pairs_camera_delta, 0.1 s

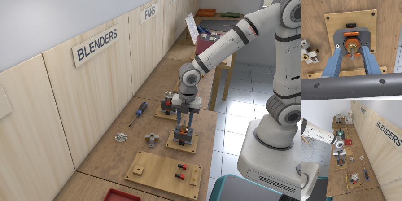R 143 91 920, 0 84 55, 95 17 -27, 36. Camera 695, 0 -84 -55

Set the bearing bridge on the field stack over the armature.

position x=-22 y=-32 z=-20 rotation rx=+0.0 ry=-1.7 rz=-1.1 grip=+36
